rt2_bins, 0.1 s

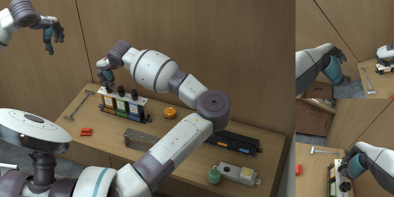R 753 -24 168, 0 0 -100, 69 72 0, 14, tips 22 39 153, 34 73 154, 9 74 154. L 741 178 375, 0 0 -100, -100 0 0, 64, tips 21 -16 153, 34 -100 155, 9 -100 155. Camera -487 -535 1301, 70 19 -68, 20 -98 -7

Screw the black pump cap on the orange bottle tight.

0 128 129 128 128 128 106 255 128 128 128 128 128 128 128 128 128 128 128 128 128 128 128 117 128 128 128 128 128 128 128 128 128
